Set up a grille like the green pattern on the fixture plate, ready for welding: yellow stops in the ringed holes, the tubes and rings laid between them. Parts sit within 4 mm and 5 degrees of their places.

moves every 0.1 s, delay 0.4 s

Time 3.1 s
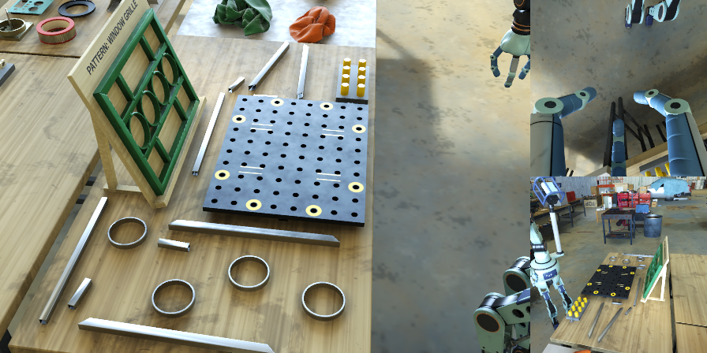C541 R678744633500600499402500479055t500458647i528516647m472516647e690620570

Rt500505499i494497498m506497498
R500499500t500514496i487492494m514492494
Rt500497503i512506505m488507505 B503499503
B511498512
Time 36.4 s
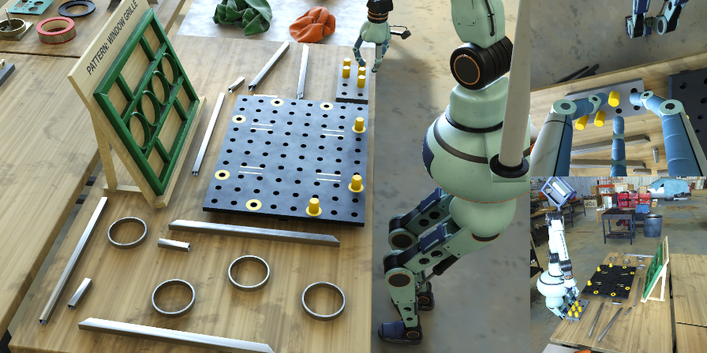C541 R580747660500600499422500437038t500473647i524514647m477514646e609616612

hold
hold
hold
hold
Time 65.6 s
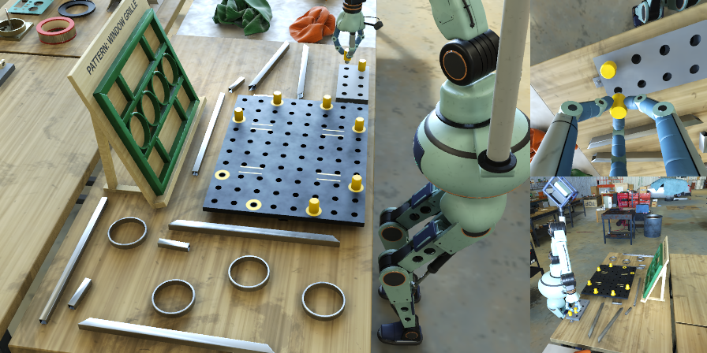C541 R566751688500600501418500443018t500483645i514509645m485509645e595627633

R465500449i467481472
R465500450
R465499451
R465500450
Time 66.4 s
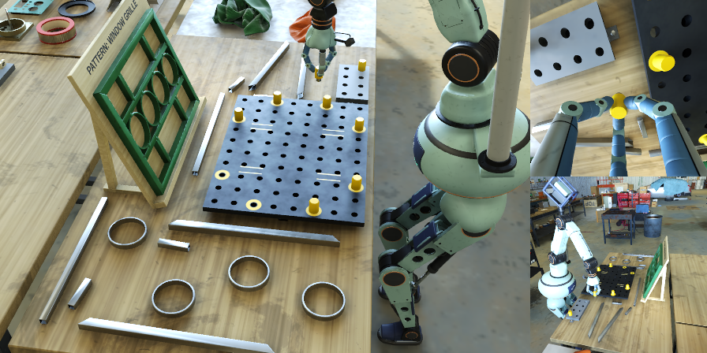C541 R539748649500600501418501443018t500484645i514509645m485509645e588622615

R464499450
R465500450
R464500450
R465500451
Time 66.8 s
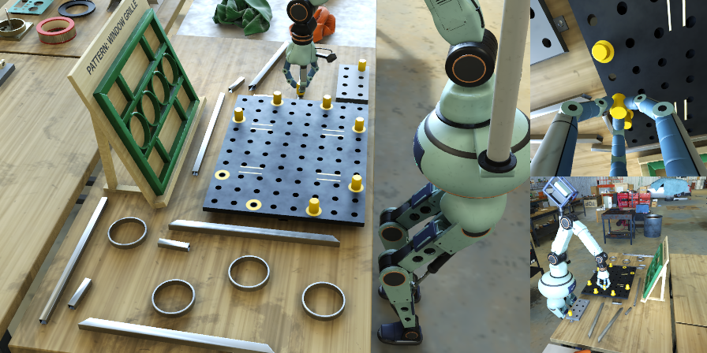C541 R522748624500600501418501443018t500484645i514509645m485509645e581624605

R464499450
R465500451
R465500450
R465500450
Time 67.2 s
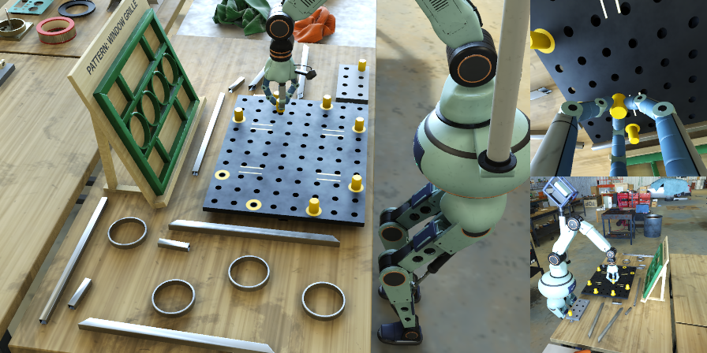C541 R509748605500600501418501443018t500484645i514509645m485509645e575628599

R465499451
R465499450
R465500451
R467502454
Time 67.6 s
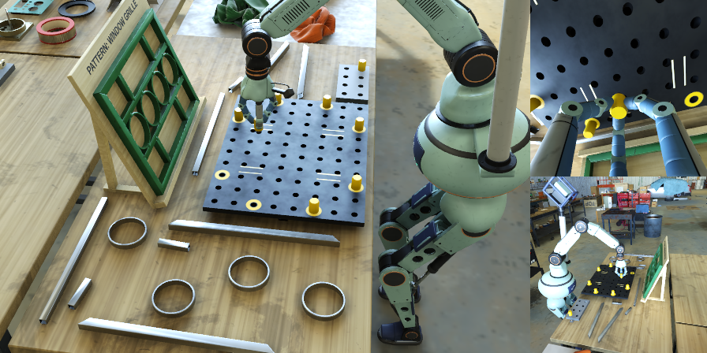C541 R494748583501600501418501443018t500484645i514509645m485509645e566635590

R471505459
R480509470
R490513486
R496511496
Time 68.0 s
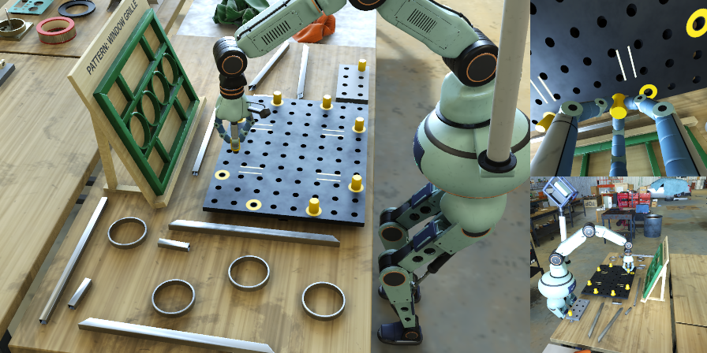C541 R477748559501600501418501443018t500484645i514509645m485509645e554651578

R499505500
hold
hold
hold
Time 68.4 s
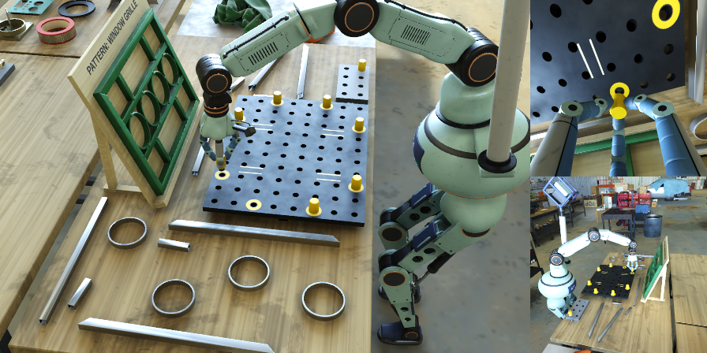C541 R472752551500600500418501443018t500484645i514509645m485509645e550660573

R501501500500500501500
R502503499
R502504499500500501500
R501504499500500502500
R501504500
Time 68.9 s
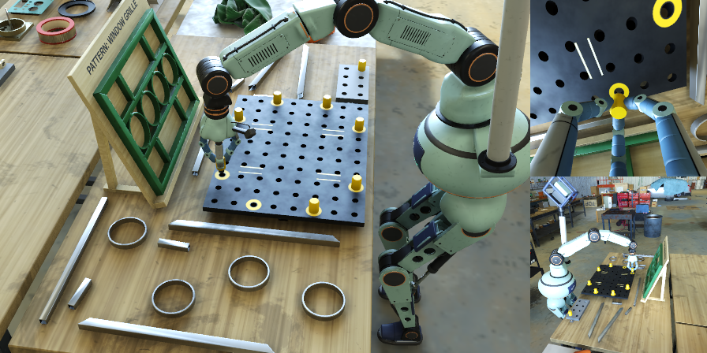C541 R472753551500600500418500443018t500484645i514509645m485509645e550660573

R501505500
R500505500
R500505500
R500505500
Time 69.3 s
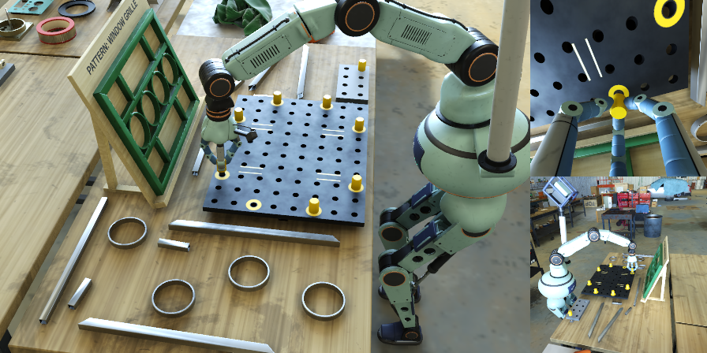C541 R472755550498600500418498443018t500484645i514509645m485509645e551659573

R500505500
R500504500
R500503500
R500502500
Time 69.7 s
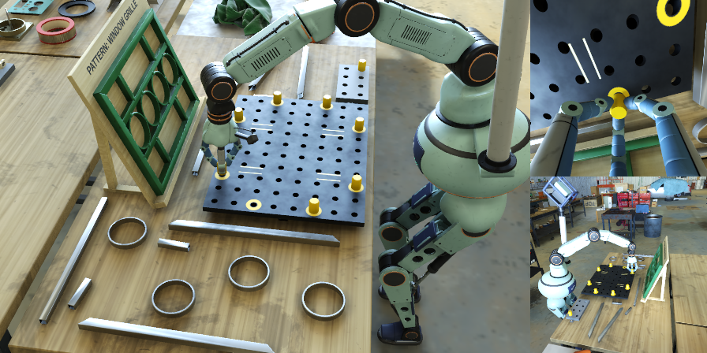C541 R472757551498600500418498443018t500484645i514509645m485509645e550660573

hold
hold
Rt500514493i481489489m519488488
Rt500499500i499500500m501500500
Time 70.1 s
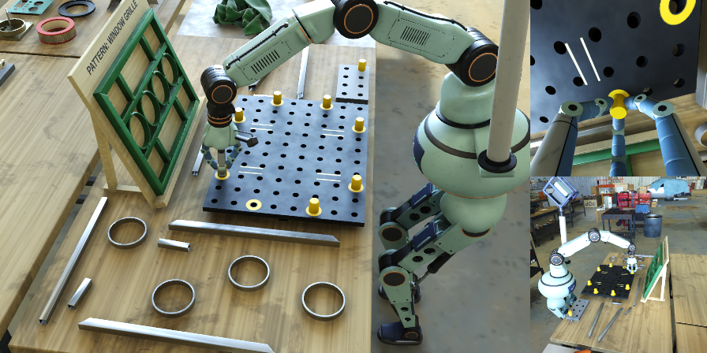C541 R472759550498600500418498443018t500484645i514509645m485509645e550661573

Rt500498500i502501500m498501500
Rt500496500i503502500m497502500
Rt500493500i506503500m495503500
Rt500492500i508504500m494504500
Rt500494501i506503501m495503501
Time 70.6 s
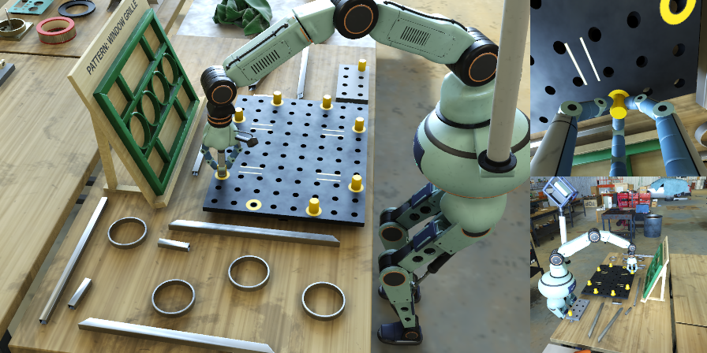C541 R472759551497600500418498443022t500482646i516510646m483510646e550661573

hold
R500496500i501500501
R500489501
R506481507
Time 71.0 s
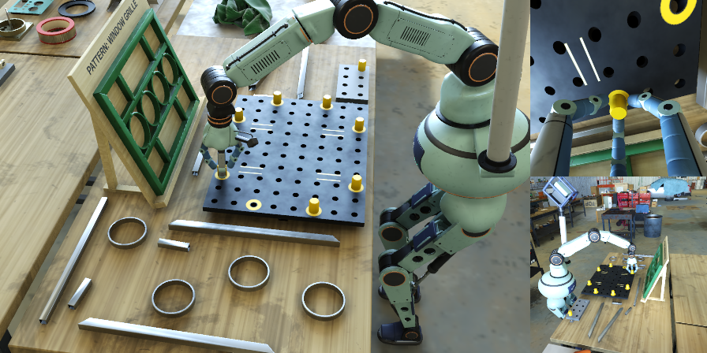C541 R472759551498600500418498443034t500475646i521513646m478513646e550661573

R515477518
R524480530500501499500
R531490540
R536497545500501499500
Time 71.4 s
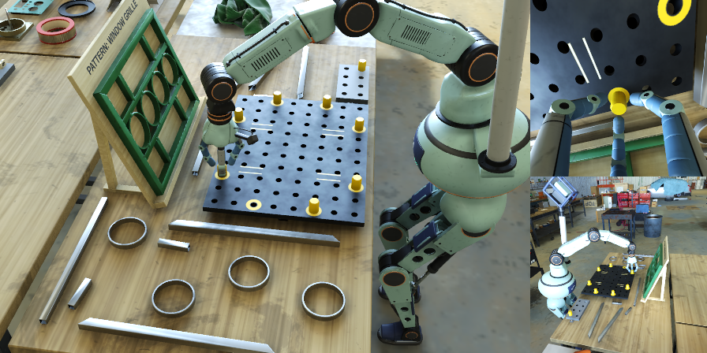C541 R472756551497600500418498443038t500473646i523514647m477514647e550660573

R538499546
R538499547
R538500547500501499500
R538500548
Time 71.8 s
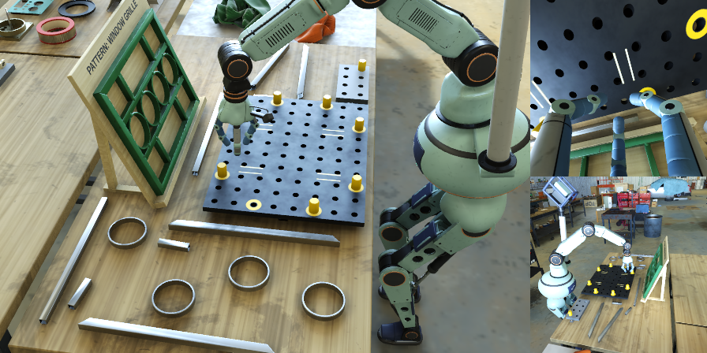C541 R484749565498600500417498444038t500473646i523513647m476514647e558646580

R538500548501501499500
R537499547501501499500
R538499547
R537500547500501499500
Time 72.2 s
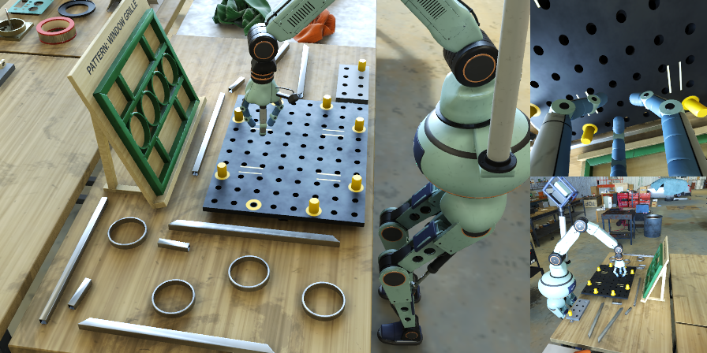C541 R502749589498600500416498445038t500473646i523513647m476514647e570631592

R538500547
R537500547501501499500
R537500546
R538500548501501499500
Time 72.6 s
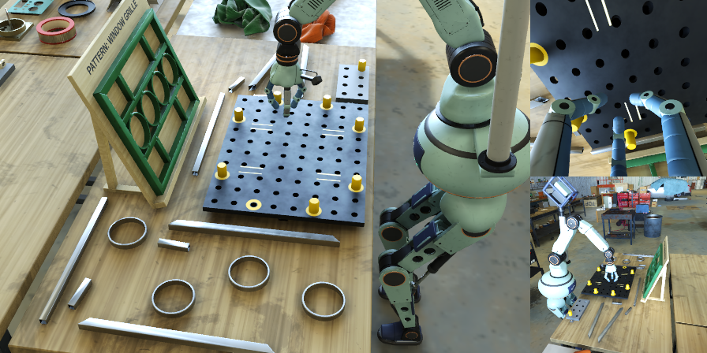C541 R519749609498600500416498446038t500473646i523513647m476514647e580625600

R537499548
R538500547500501499500
R537500547
R537500548501501499500
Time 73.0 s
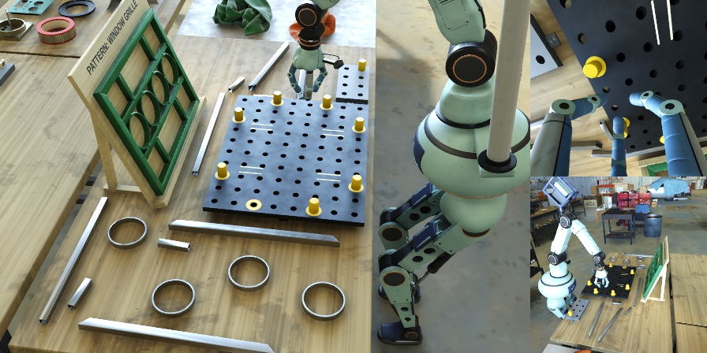C541 R533749627499600500415499447038t500473646i523513647m477514647e586622605

R537500547
R537500546501501499500
R537500547
R537500549
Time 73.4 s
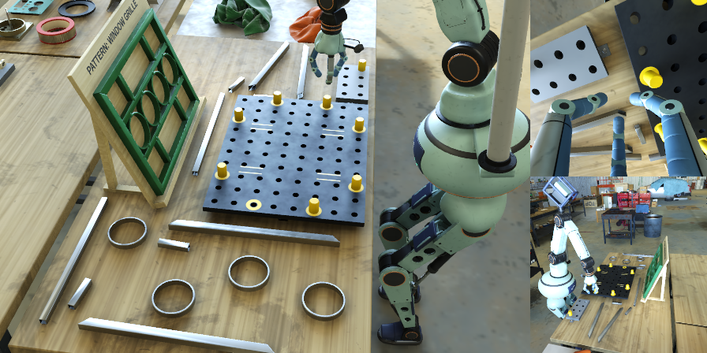C541 R549749648499600500414499448038t500473646i523513647m476514647e592620612

R536500547500501499500
R533504543
R529511537
R520516526
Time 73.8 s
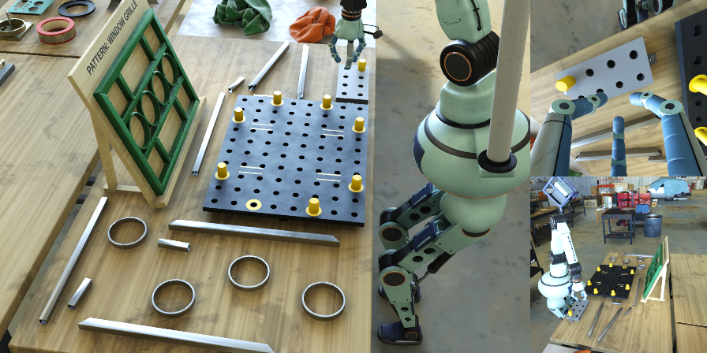C541 R568749671499600500414499449038t500473646i523513647m476514647e598621623

R510516513
R502512504501501500500
R500506500
hold
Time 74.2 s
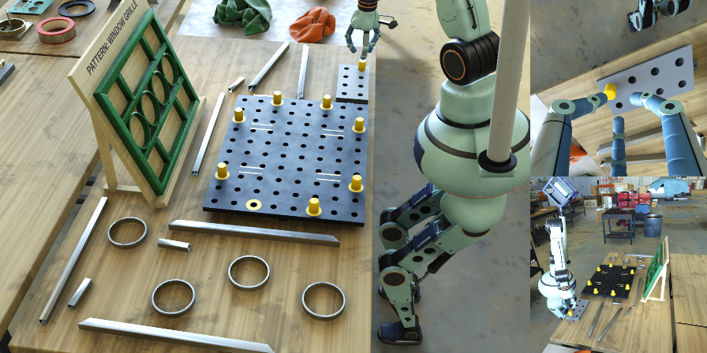C541 R580753687500600499413499450038t500473646i523513647m476514647e600625634

hold
hold
R499504501
R499509501
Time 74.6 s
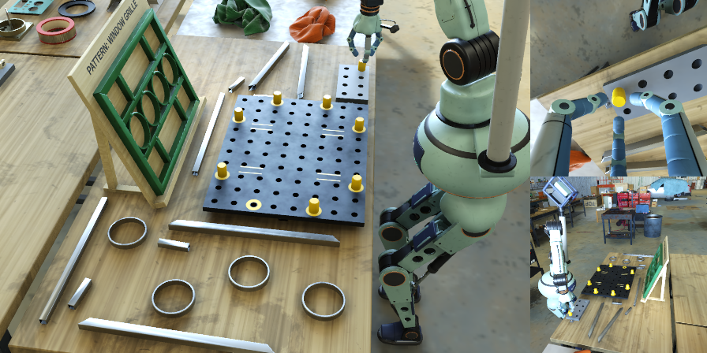C541 R581756688500600500413500451038t500473646i523513647m476514647e599626636

R499513501500499500500
R499514500
R499512500
R499510500
hold
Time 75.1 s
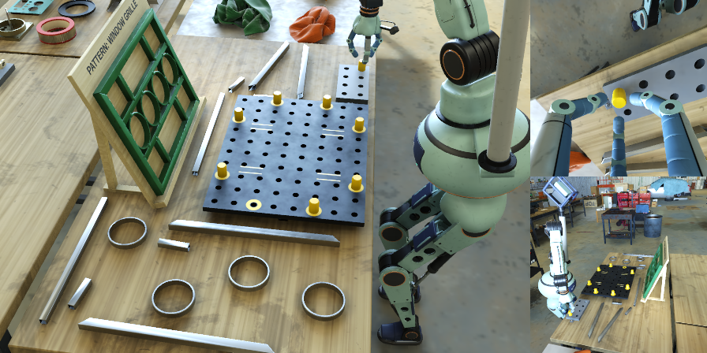C541 R580758688500600500413500451038t500473646i523513647m476514647e599627637

hold
R500500500
hold
Rt500505500i495497500m505497500
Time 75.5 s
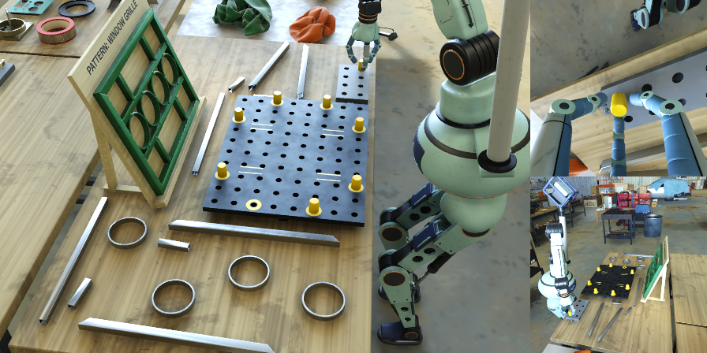C541 R580763688500600500413500450038t500473646i523513647m476514647e597630641

Rt500511500i490494500m510494500
Rt500505500i497498499m503498499
Rt500509496i487493494m512493494
Rt500519490i475486484m524486484
Rt500520490i475485484m525485484
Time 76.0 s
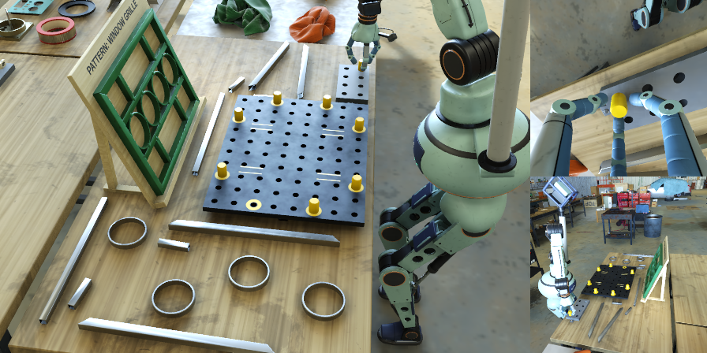C541 R580764688500600500413500450030t500477646i520511647m480512647e597630641

R500498500t500520490i475485484m526485484
R500491500t500521489i473485482m527485482
R500482500t500522488i472485481m528484481
R500472500t500523487i472484479m528484479
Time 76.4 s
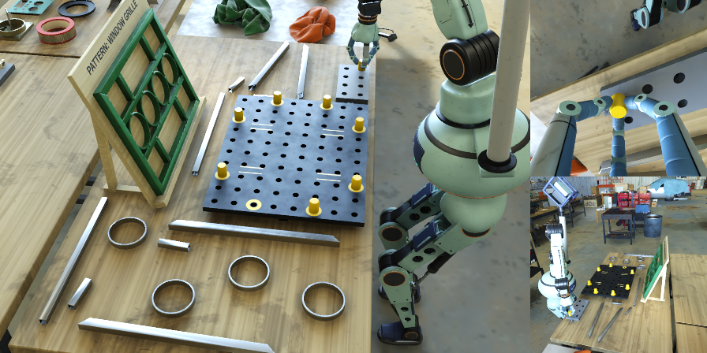C541 R580764688500600500413500450019t500482645i515508645m485509645e597630641

R499464498t500524486i470483477m530483477
R495462490t500527483i467481473m533481473
R489468480t500530480i464480468m536479468
R480480464
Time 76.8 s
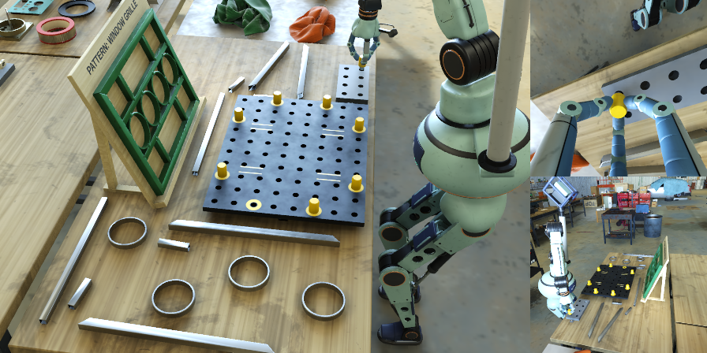C541 R580757688500600500413500450018t500483645i515508645m485509645e599627637

R474493451t500529481i464480469
R471499445
R471501445
R471501445
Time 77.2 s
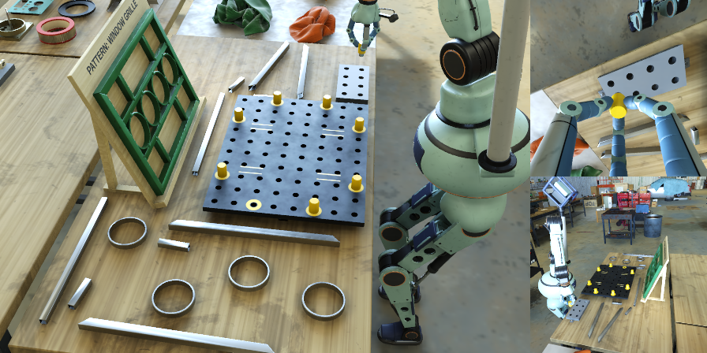C541 R575743679500600501413500450018t500483645i514508645m485509645e602619624

R470500443
R470500444
R470500444
R470500445499500500500
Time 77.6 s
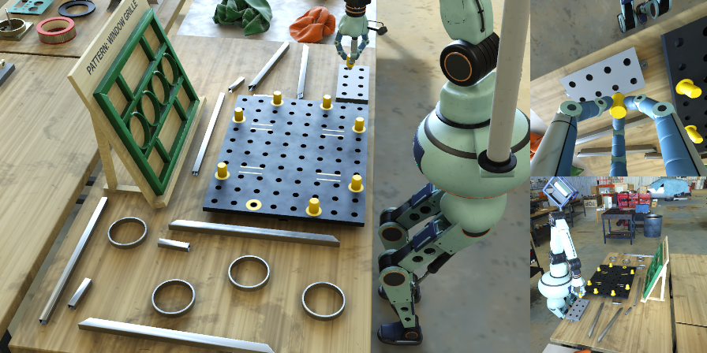C541 R564743659500600501413500450018t500483645i514508645m485509645e601616614

R470500443
R470501444
R470501444
R469501444
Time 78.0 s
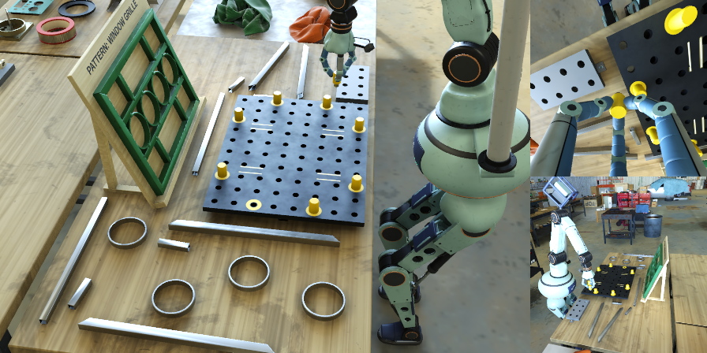C541 R550743631500600501413501450018t500483645i514508645m485509645e599615603

R470500444
R470500443
R470500443
R469501444
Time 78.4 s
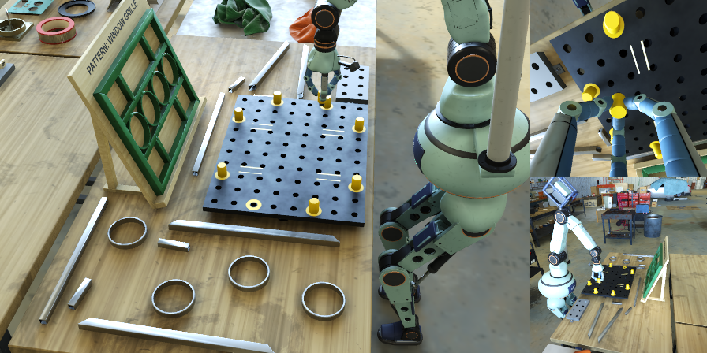C541 R539744610500600501413501450018t500483645i514508645m485509645e596616599

R469501444
R470501444
R470501443
R470501445
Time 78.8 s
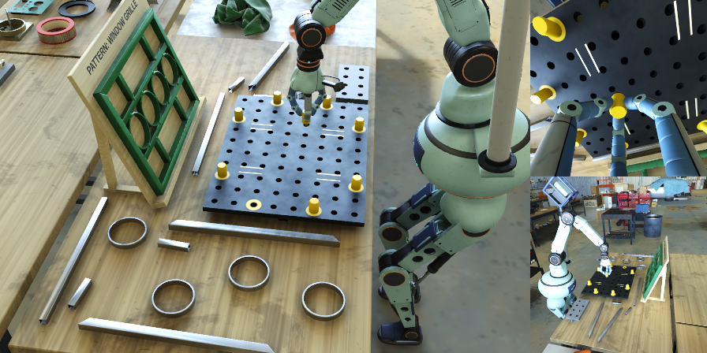C541 R525743582500600501413501450018t500483645i514508645m485509645e586620590

R470501445
R469501443
R470501445
R471501445
